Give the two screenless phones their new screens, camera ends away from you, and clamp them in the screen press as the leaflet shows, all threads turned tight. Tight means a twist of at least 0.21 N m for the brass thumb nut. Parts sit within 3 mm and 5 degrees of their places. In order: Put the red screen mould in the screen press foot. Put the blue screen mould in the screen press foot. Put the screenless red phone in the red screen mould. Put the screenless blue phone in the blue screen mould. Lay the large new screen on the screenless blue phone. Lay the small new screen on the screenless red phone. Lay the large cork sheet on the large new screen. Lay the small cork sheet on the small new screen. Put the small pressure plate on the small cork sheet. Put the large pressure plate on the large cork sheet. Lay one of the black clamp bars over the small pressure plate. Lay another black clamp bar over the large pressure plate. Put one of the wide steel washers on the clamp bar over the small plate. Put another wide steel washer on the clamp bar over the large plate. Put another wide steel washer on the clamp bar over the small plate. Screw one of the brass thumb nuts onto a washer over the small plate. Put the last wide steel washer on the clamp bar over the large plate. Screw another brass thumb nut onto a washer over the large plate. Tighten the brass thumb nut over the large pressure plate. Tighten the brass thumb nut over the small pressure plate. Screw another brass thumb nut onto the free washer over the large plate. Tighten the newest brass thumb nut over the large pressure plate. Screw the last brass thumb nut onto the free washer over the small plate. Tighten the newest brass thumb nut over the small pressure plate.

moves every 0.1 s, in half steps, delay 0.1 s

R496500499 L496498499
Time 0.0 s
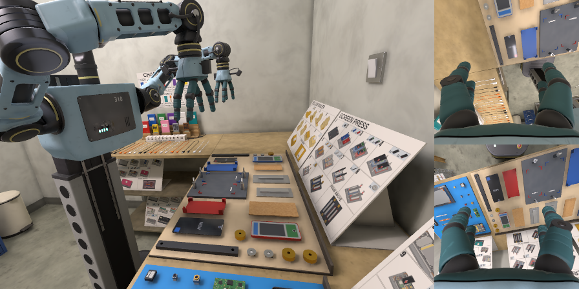C517 R481520386500600500540500592112t519434631i519566631m481566631r481434631e419479343 L504522504500600500460500408112t519566631i519434631m481434631r481566631e434476535

B503503504
B512512514
B523523527
R508502506 B533533539
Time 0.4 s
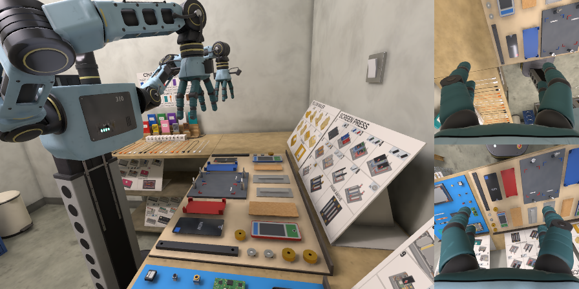C517 R486520391501600500536499593112t519434631i519566631m481566631r481434631e428479347 L505521510500600500464501407112t519566631i519434631m481434631r481566631e437476540

B539540546
B541542549
B539539546
B532532539
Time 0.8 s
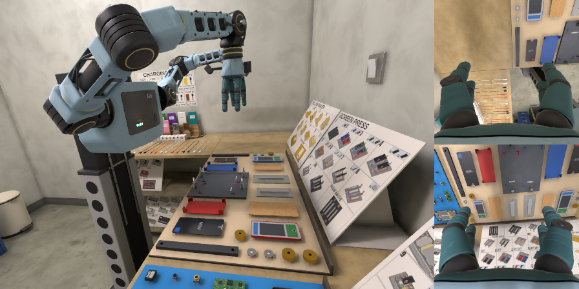C517 R516521418499600500523501597112t519434631i519566631m481566631r481434631e461479365 L518523538499600500477499403112t519566631i519434631m481434631r481566631e443476556

L487492493 B523523527
B511511513
hold
hold
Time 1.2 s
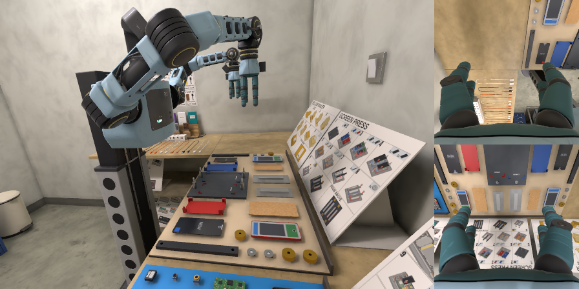C517 R524520429500600499518501598112t519434631i519566631m481566631r481434631e472478371 L520522548500600499482499402112t519566631i519434631m481434631r481566631e444476563

hold
hold
hold
hold
